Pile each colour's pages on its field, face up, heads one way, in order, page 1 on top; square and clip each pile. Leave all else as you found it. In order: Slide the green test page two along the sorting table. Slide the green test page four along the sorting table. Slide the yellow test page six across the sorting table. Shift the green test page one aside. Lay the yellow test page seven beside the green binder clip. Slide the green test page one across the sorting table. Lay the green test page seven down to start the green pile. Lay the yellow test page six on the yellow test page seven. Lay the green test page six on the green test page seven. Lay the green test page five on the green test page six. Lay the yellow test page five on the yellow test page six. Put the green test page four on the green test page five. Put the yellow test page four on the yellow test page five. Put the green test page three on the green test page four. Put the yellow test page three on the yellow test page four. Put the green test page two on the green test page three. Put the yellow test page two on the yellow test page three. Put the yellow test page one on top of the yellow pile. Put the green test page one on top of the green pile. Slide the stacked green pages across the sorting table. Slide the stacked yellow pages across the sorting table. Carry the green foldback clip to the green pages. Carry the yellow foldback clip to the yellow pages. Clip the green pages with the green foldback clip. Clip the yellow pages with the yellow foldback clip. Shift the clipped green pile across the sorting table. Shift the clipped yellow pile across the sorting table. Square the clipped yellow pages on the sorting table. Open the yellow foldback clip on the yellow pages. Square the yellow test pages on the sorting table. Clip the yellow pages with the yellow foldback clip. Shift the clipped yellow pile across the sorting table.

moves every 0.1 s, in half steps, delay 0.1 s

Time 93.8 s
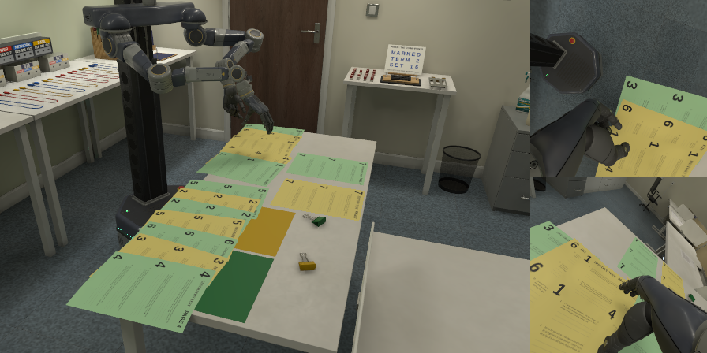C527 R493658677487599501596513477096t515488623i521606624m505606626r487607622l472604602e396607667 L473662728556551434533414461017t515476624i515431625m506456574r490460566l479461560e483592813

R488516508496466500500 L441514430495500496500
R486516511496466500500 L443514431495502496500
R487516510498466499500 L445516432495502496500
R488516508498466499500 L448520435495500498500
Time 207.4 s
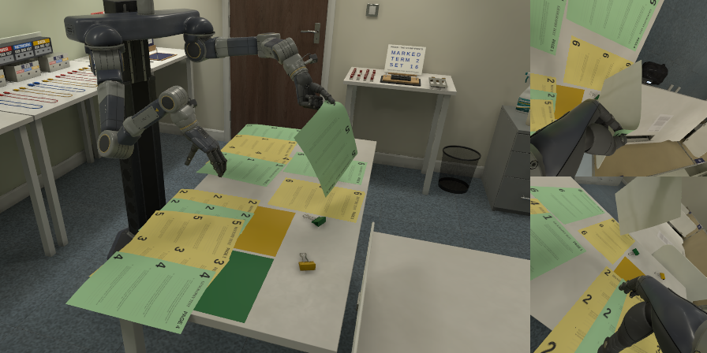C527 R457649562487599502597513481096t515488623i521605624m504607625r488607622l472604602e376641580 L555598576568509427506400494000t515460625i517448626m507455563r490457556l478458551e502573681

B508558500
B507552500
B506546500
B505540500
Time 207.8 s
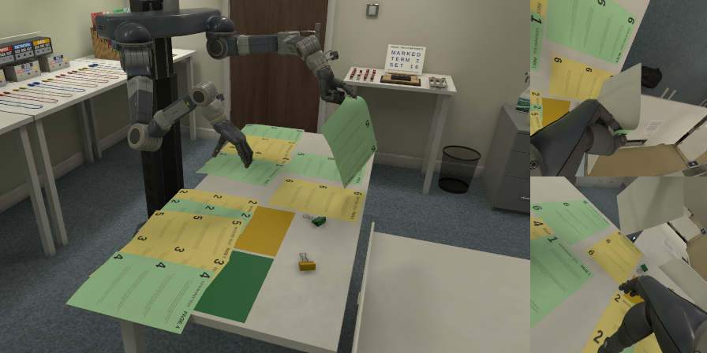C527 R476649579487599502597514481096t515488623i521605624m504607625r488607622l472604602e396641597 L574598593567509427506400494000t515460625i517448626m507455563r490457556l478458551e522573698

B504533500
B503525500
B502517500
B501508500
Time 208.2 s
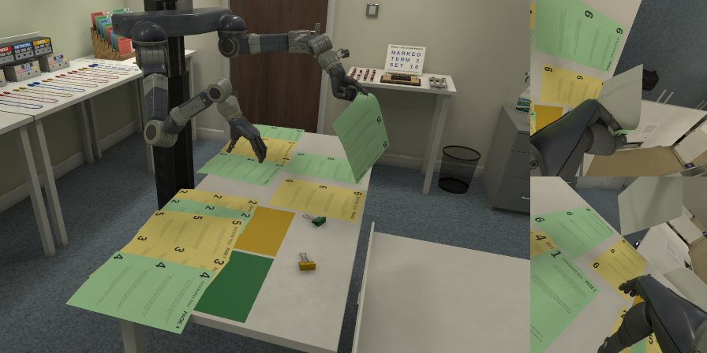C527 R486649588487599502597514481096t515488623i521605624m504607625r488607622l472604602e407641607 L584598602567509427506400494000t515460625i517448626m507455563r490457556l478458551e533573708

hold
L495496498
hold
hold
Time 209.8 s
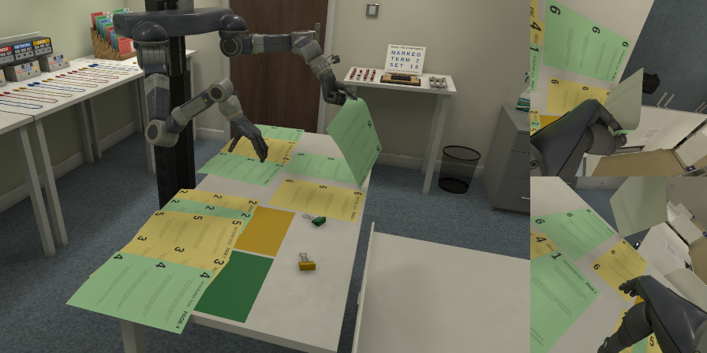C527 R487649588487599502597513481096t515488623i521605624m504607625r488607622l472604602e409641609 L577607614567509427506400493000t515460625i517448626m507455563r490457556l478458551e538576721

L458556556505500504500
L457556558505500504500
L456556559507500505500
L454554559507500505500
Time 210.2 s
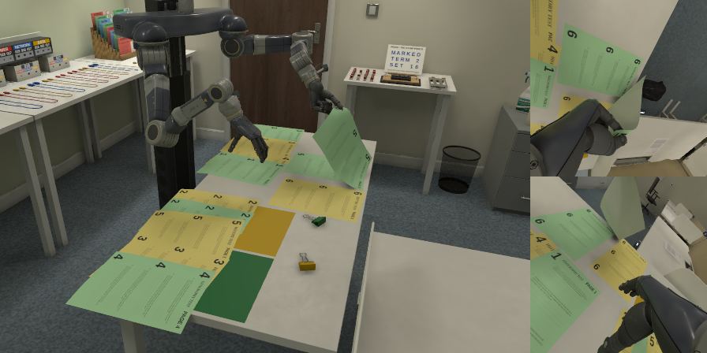C527 R487649588487599502597513481096t515488623i521605624m504607625r488607622l472604602e409641608 L567620626567514427509401490000t515460625i517448626m507455563r490457556l478458551e539579733

L454552559507500505500
L456552559507498505500
L458556556507498505500e495518535
R505500504 L459562552506500507500
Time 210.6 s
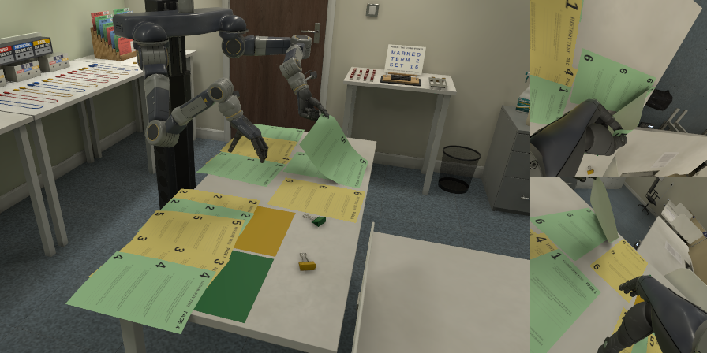C527 R487649588487599502597513481096t515488623i521605624m504607625r488607622l472604602e409641608 L558632640567520428513402485000t515460625i517448626m507455563r490457556l478458551e538584742

R535504520500502500500 L463566549506500507500
R569508537500506500500 L464568547507500505500
R583508545500506500500 L468568543507500505500
R585508546500506500500 L472566538508500508500
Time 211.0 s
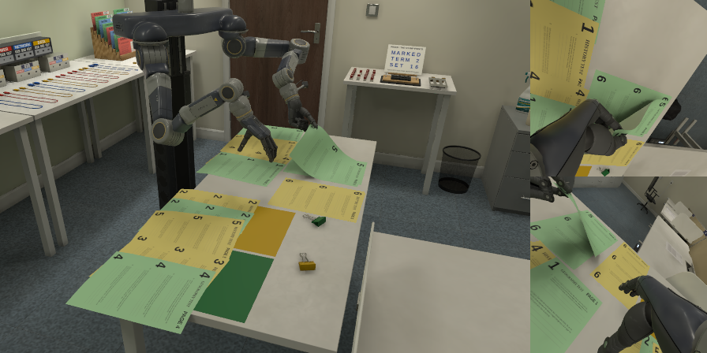C527 R497651594486599503597514478096t515488623i521605624m504607625r488607622l472604602e414639608 L549647650566526429518403481000t515460625i517448626m507455563r490457556l478458551e536591750

R584508544500506500500 L475564533508500508500
R583508545501506498500 L476564529508500508500
R583508545499506497500 L480562526508500508500
R583508545499506497500 L481556522508500506500
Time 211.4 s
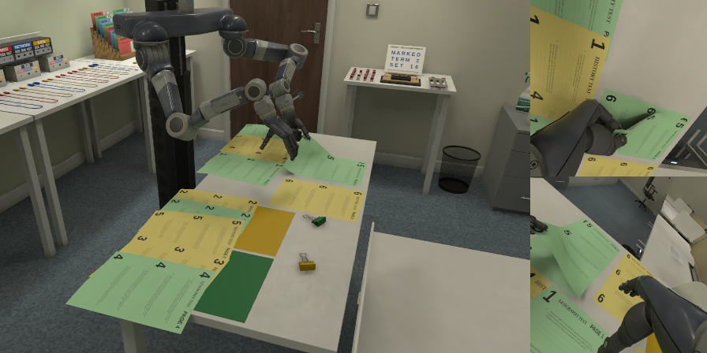C527 R516653604486599504596514474096t515488623i521605624m504607625r488607622l472604602e427634610 L544662657564534431523406475000t515460625i517448626m507455563r490457556l478458551e534598753

R583508545501506498500 L486546516507500505500
R584508544500506500500e563456521 L491538511
R582508543500506500500 L491536509502500501500
R576508540501506498500 L491532509502500501500
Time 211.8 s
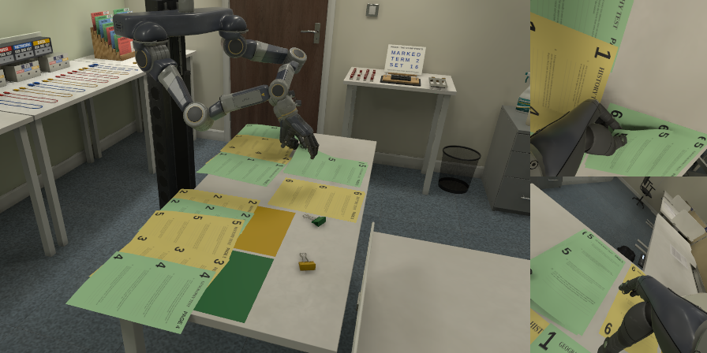C527 R535655614486599504594515470096t515488623i521605624m504607625r488607622l472604602e441626615 L542673660563538432526407472000t515460625i517448626m507455563r490457556l478458551e533602754

R545504527 L493518506
hold
hold
hold
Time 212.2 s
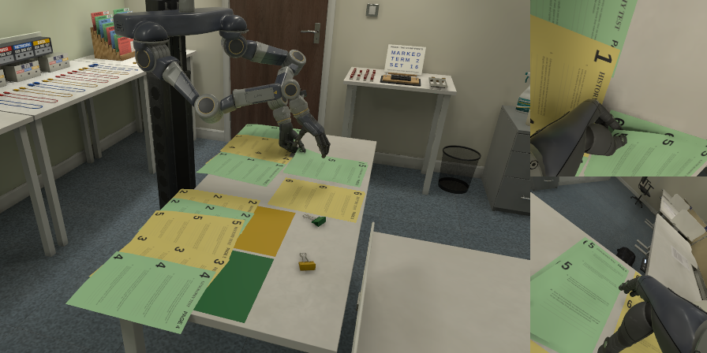C527 R544656619486599505594514468096t515488623i521605624m504607625r488607622l472604602e450620620 L541677662563539432526408472000t515460625i517448626m507455563r490457556l478458551e532605754

hold
hold
hold
L496498505500494500500
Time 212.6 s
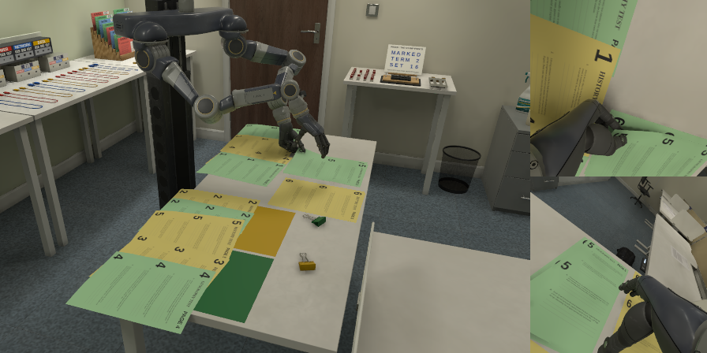C527 R544656618487599505594514468096t515488623i521605624m504607625r488607622l472604602e449620619 L541677661563539432526408472000t515460625i517448626m507455563r490457556l478458551e532605754

L496498509500490500500
L496498509500490500500
L496498509500490500500
hold
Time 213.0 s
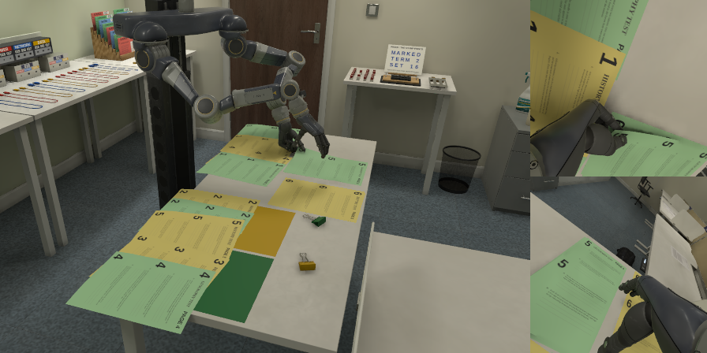C527 R544656618487599505594514468096t515488623i521605624m504607625r488607622l472604602e449620619 L541676663567539437528408473000t515460625i517448626m507455563r490457556l478458551e531606755

hold
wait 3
L497498501500498500500
hold
hold
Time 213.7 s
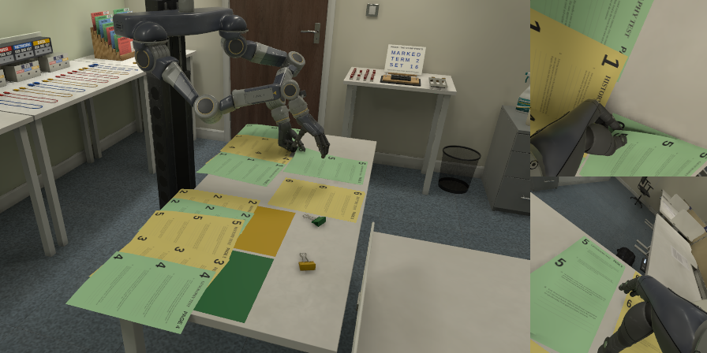C527 R544656618487599505594514468096t515488623i521605624m504607625r488607622l472604602e449620619 L541676664568539438529408474000t515460625i517448626m507455563r490457556l478458551e531607755

hold
hold
L496498498
L495498498
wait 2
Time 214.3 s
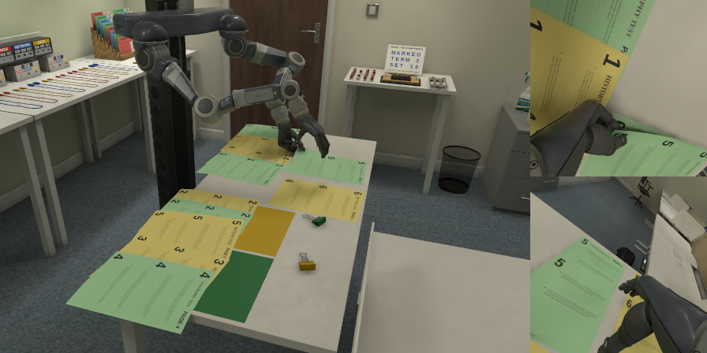C527 R544656618487599505594514468096t515488623i521605624m504607625r488607622l472604602e449620619 L541676664568539438529408474000t515460625i517448626m507455563r490457556l478458551e531607754

hold
L499498506501512498500
L500498511501522498500
L500498509500516500500
hold
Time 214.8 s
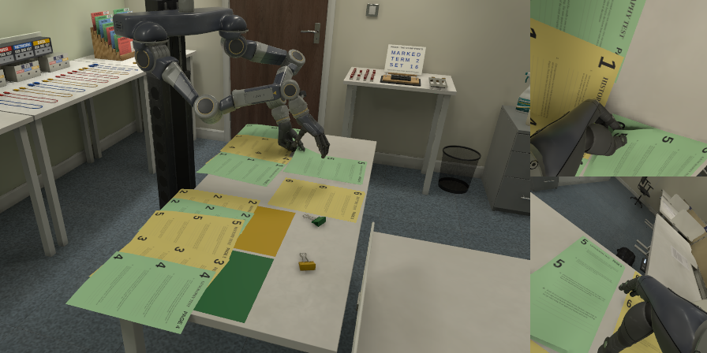C527 R544656618487599505594514468096t515488623i521605624m504607625r488607622l472604602e449620619 L541676665563539433526408471000t515460625i517448626m507455563r490457556l478458551e531604757

L498500499
hold
hold
hold
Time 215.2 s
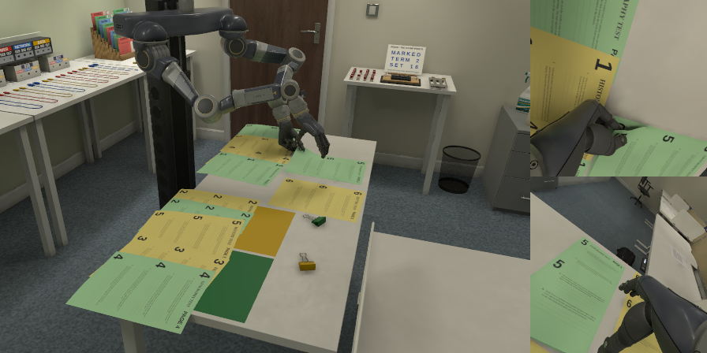C527 R544656618487599505594514468096t515488623i521605624m504607625r488607622l472604602e449620619 L541676665561539431526408471000t515460625i517448626m507455563r490457556l478458551e531603757

hold
L499498502500502500500
L499498502500504500500
hold
hold
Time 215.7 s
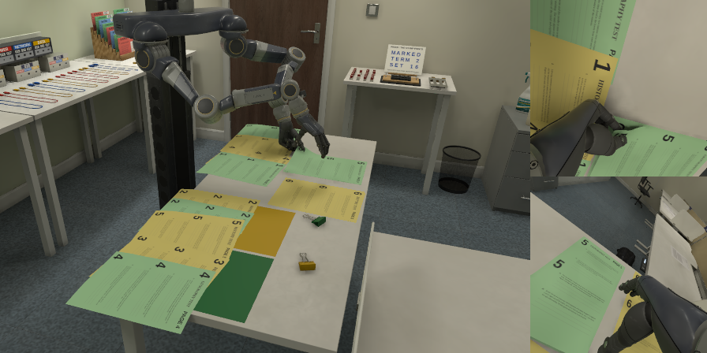C527 R544656618487599505594514468096t515488623i521605624m504607625r488607622l472604602e449620619 L541676665560539430525408471000t515460625i517448626m507455563r490457556l478458551e531602758

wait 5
L499498502500502500500
hold
L500500500500502500500
L498500499
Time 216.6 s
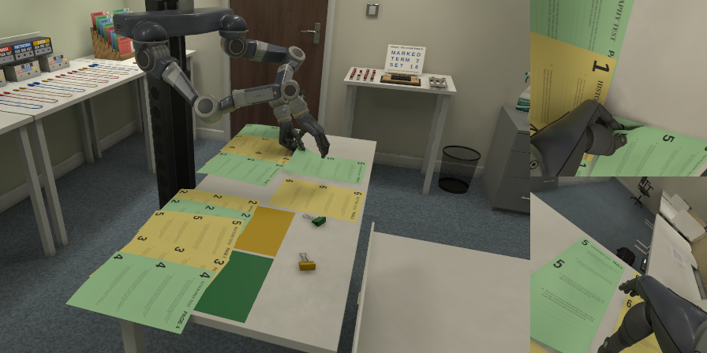C527 R544656618487599505594514468096t515488623i521605624m504607625r488607622l472604602e449620619 L541676665560539430525408470000t515460625i517448626m507455563r490457556l478458551e531602758

hold
hold
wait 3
L496498500500494500500
L494498499500488500500
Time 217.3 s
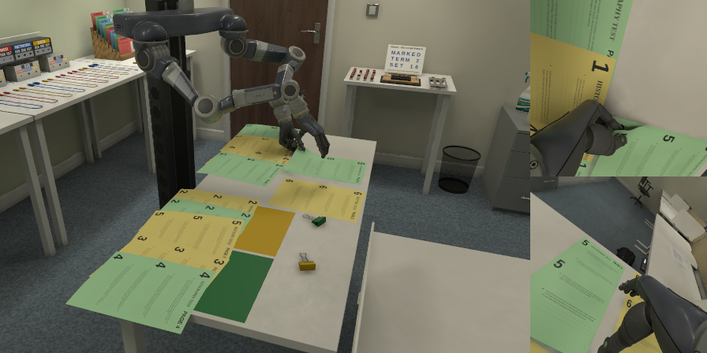C527 R544656618487599505594514468096t515488623i521605624m504607625r488607622l472604602e449620619 L541676665560539430525408470000t515460625i517448626m507455563r490457556l478458551e531602758

hold
L496498498
L498498499501498498500
L497498501
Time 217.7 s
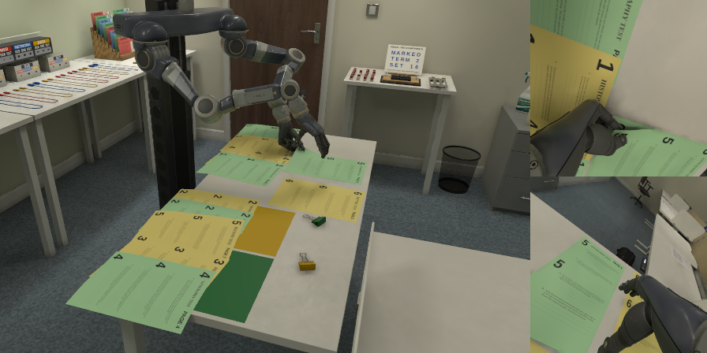C527 R544656618487599505594514468096t515488623i521605624m504607625r488607622l472604602e449620619 L541676665563539433527408471000t515460625i517448626m507455563r490457556l478458551e531604757

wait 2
L498498499t501491497i501508497m500500501l500500501
Lt500499498i500500499m500501505r500502504l501501503
Lt500507499i499491500m500499507r500504506l501502507
Lt500510500i498488500m500501509r500502505l500501505
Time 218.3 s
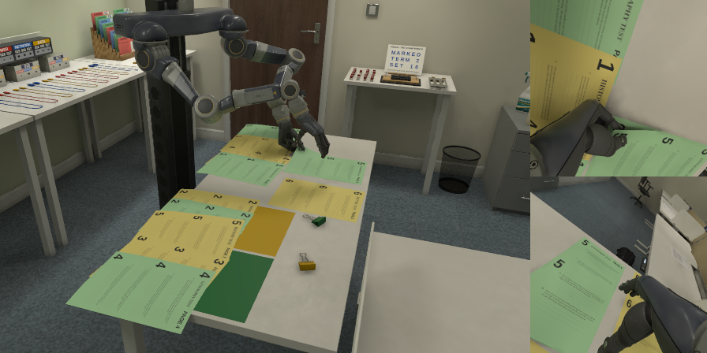C527 R544656618487599505594514468096t515488623i521605624m504607625r488607622l472604602e449620619 L541676665564539433527408471000t515461624i516447625m507456566r490458558l478459553e531604757

Lt500510500i498488500l500501503
Lt500506500i499494500m499501505r500500502l500500502
L496500500t500502500m499500503r500501503
Li499495501m499499504r500500502l500500502
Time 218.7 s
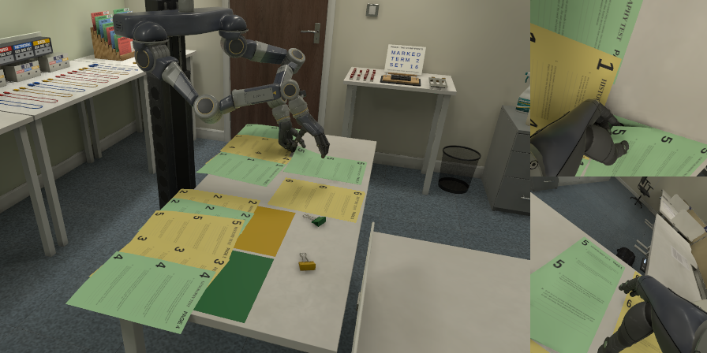C527 R544656618487599505594514468096t515488623i521605624m504607625r488607622l472604602e449620619 L541676665563539433527408471008t515471624i516439625m506457573r490460563l478460558e531604757

Lr500500502
L498498499i499495501
L498498499i499495501r500500502
L498496499
L498494499m500499501
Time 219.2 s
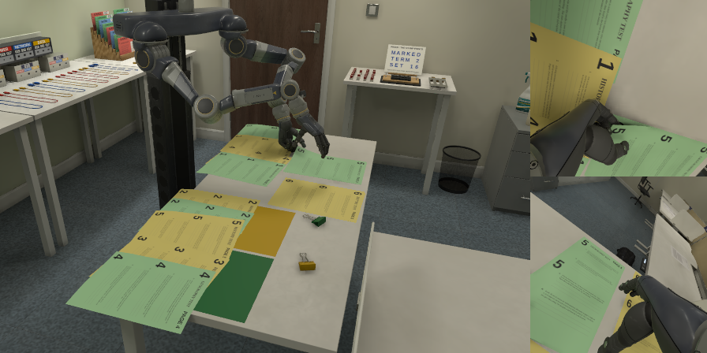C527 R544656618487599505594514468096t515488623i521605624m504607625r488607622l472604602e449620619 L541675665563539433527408471010t515471624i515436625m506457575r490460565l478460559e532603757

R498498499 L498494499m500500499
L497494501i500499500
Li500502500
L490494509501500503500
